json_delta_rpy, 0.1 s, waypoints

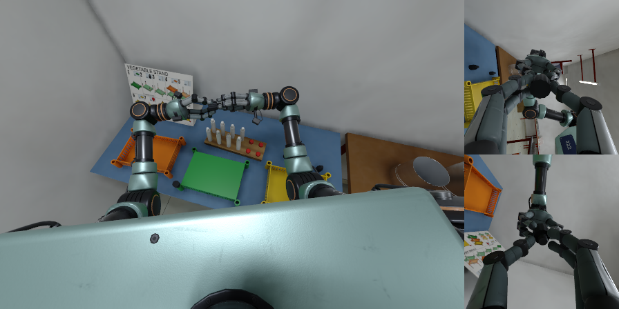R 523 -14 416, 0 100 0, -40 0 92, 19, tips 0 -19 145, 12 17 147, -12 18 147. L 523 28 416, -1 -100 7, -13 7 99, 24, tips 0 21 145, 12 -21 146, -12 -21 146. Base. Camera 117 -7 827, 45 -5 -89, -11 -99 0

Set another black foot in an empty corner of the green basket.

{"right": {"position": {"x": 0.6, "y": -0.5, "z": -1.0}, "rotation": {"roll": -0.5, "pitch": 0.0, "yaw": -0.5}, "grip": 0.20, "thumb": {"thumb_x": 0.0, "thumb_y": -2.7, "thumb_z": 0.0}, "index": {"index_x": 0.0, "index_y": 3.6, "index_z": 0.0}, "middle": {"middle_x": 0.0, "middle_y": 3.3, "middle_z": 0.0}}, "left": {"position": {"x": -0.3, "y": 0.9, "z": 0.5}, "grip": 0.08, "thumb": {"thumb_x": 0.0, "thumb_y": -9.8, "thumb_z": -3.2}, "index": {"index_x": 0.0, "index_y": 6.9, "index_z": -2.1}, "middle": {"middle_x": 0.0, "middle_y": 7.9, "middle_z": -2.3}}, "base": {"forward": 0.2, "left": 0.0, "turn_left": 0.0}}
